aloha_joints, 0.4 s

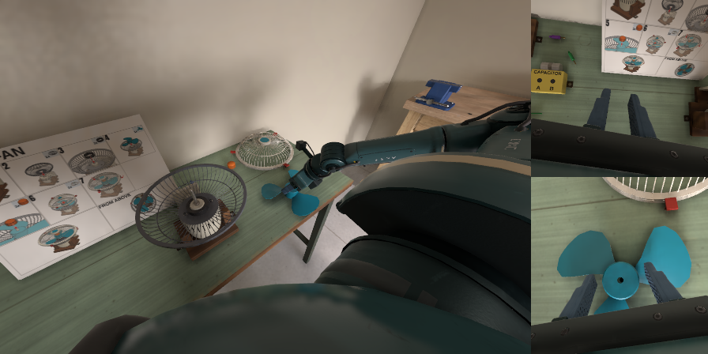R joints 63 97 -91 124 -124 37 35, 386 -403 46, 52 7 -85, 15 -99 1, 69. L joints 76 69 -55 119 -105 86 38, 484 296 267, 54 -8 -84, -14 -99 0, 27. Torso joints 373. Base. Head -38 43. Camera 94 -51 505, 57 -45 -69, -62 -78 0
[1.331, 1.199, -0.964, 2.075, -1.832, 1.499, 0.669, 0.24, 1.092, 1.685, -1.591, 2.165, -2.159, 0.644, 0.603, 0.63, 0.373, 0.000, 0.000, 0.000, -0.672, 0.758]

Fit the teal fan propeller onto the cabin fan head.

[1.331, 1.200, -0.963, 2.075, -1.832, 1.499, 0.669, 0.24, 1.076, 1.668, -1.609, 2.151, -2.203, 0.621, 0.635, 0.63, 0.373, 0.000, 0.000, 0.000, -0.669, 0.756]
